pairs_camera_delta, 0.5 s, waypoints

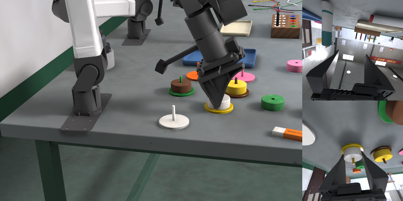R 146 -4 1027, 46 84 28, 20 -40 89, 49. L 153 -322 1531, 94 28 -21, 32 -42 85, 75. Camera 443, -5 -91 -41

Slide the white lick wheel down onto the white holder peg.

R: position x=-4 y=-47 z=-24 rotation rx=+0.6 ry=+1.7 rz=-0.2 grip=-5
